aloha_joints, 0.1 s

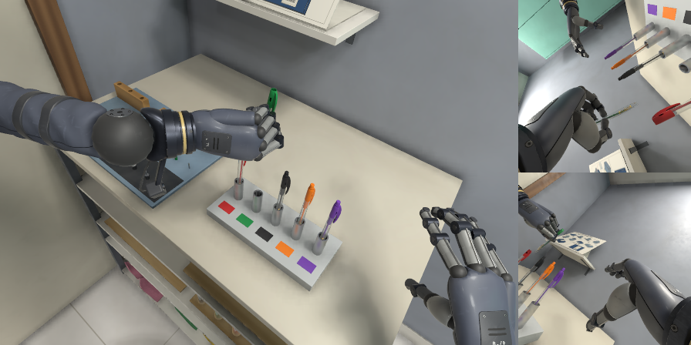R joints 11 61 -39 94 26 38 30, 542 -253 181, 67 60 -43, 32 29 90, 96, tips 15 -12 123, 21 106 124, 4 106 125, -13 107 122, -28 104 102. L joints 42 39 -70 120 -23 -41 -11, 560 36 244, 99 7 -12, -7 100 0, 0, tips 17 -36 106, 19 -53 108, 7 -44 64, -10 -42 58, -22 -41 52. Torso joints 816. Base. Camera 214 -182 553, 58 38 -72, 61 -79 8
[0.732, 0.676, -1.230, 2.098, -0.399, -0.723, -0.195, 0.00, 0.017, -0.036, 0.106, 0.019, -0.053, 0.108, 0.007, -0.044, 0.064, -0.010, -0.042, 0.058, -0.022, -0.041, 0.052, 0.192, 1.063, -0.680, 1.638, 0.453, 0.657, 0.520, 1.00, 0.015, -0.012, 0.123, 0.021, 0.106, 0.124, 0.004, 0.106, 0.125, -0.013, 0.107, 0.122, -0.028, 0.104, 0.102, 0.816, 0.000, 0.000, 0.000]

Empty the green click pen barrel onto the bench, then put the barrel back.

[0.798, 0.637, -1.212, 2.120, -0.250, -0.886, -0.207, 0.00, 0.018, -0.040, 0.104, 0.019, -0.050, 0.106, 0.007, -0.044, 0.064, -0.010, -0.041, 0.058, -0.021, -0.041, 0.053, 0.192, 1.062, -0.681, 1.635, 0.452, 0.659, 0.521, 1.00, 0.015, -0.012, 0.123, 0.021, 0.106, 0.124, 0.004, 0.106, 0.125, -0.013, 0.107, 0.122, -0.028, 0.104, 0.102, 0.817, 0.000, 0.000, 0.000]
